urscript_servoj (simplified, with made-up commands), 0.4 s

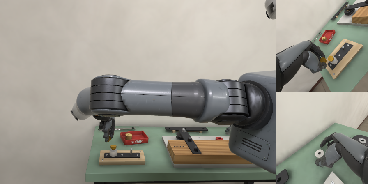R joints -11 58 -20 111 -2 -64 149, 528 -452 30, 67 12 -73, 4 -99 -13, 29, tips 16 15 124, 26 78 125, 6 44 75, -13 40 67. L joints 61 84 -82 85 -51 36 128, 595 302 114, 2 0 -100, -72 69 -1, 16, tips 17 -31 123, 25 -65 125, 6 -63 125, -14 -43 56. Torso joints 700. Base. Camera -294 729 571, 82 -52 -25, -53 -85 5
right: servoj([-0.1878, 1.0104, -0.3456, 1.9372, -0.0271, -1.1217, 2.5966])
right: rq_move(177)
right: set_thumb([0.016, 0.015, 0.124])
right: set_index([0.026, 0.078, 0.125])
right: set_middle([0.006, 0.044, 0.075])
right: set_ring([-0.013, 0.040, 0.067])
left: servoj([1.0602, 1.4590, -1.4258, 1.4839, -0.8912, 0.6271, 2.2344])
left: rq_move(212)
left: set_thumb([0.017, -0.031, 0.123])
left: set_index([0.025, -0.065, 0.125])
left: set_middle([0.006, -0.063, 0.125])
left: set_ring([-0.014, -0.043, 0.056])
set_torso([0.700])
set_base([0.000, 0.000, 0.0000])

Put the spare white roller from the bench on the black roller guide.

right: servoj([-0.1653, 0.9871, -0.3708, 1.8962, -0.0482, -1.1052, 2.6041])
left: rq_move(252)
left: set_thumb([0.020, -0.061, 0.111])
left: set_index([0.024, -0.047, 0.118])
left: set_middle([0.006, -0.047, 0.117])
left: set_ring([-0.013, -0.043, 0.056])
set_base([0.000, 0.000, -0.0001])
